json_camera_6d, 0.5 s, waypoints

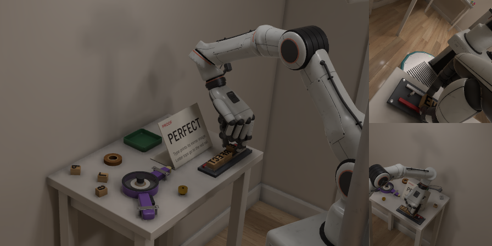R 150 69 1938, -12 89 44, 77 36 -53, 11, tips 21 44 176, 22 88 178, 9 64 89, -15 61 79, -31 60 72. Camera 993, 6 -89 -46
{"arm": {"position": [0.150, 0.069, 1.938], "rotation": [0.630, -0.278, 0.725, 0.768, 0.362, -0.529], "gripper": 0.011, "thumb": [0.021, 0.044, 0.176], "index": [0.022, 0.088, 0.178], "middle": [0.009, 0.064, 0.089], "ring": [-0.015, 0.061, 0.079], "little": [-0.031, 0.060, 0.072]}}

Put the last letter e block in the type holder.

{"arm": {"position": [0.147, 0.081, 1.940], "rotation": [0.630, -0.277, 0.725, 0.768, 0.363, -0.528], "gripper": 0.000, "thumb": [0.022, 0.053, 0.174], "index": [0.023, 0.080, 0.175], "middle": [0.009, 0.064, 0.089], "ring": [-0.015, 0.062, 0.079], "little": [-0.030, 0.059, 0.072]}}
